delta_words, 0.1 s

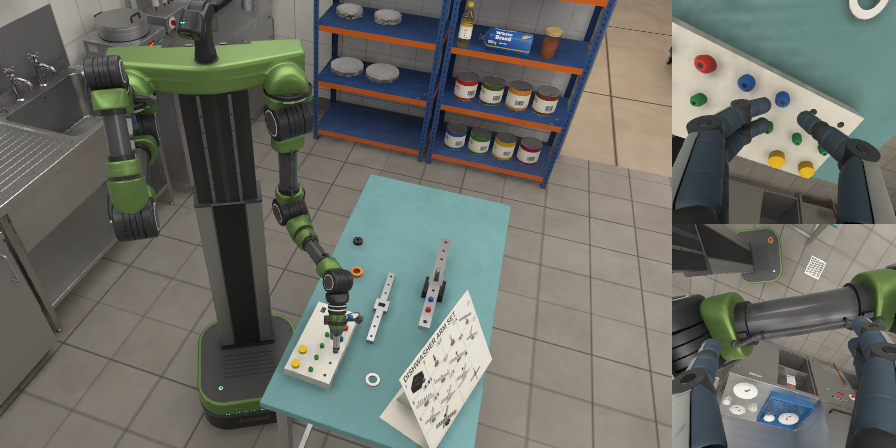R -504 792 1165, 0 100 0, 17 0 -98, 126, tips 0 -75 146, 12 74 147, -12 74 147. L 44 1506 1056, 0 100 0, 1 0 -100, 27, tips 0 22 145, 12 -21 146, -12 -22 146. Base. Camera 2451, 2 68 74, 100 -3 0

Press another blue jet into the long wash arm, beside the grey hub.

R right 0 L left 1 down 7 near 1 close 1t500500500i500500500m500499500 B500500500
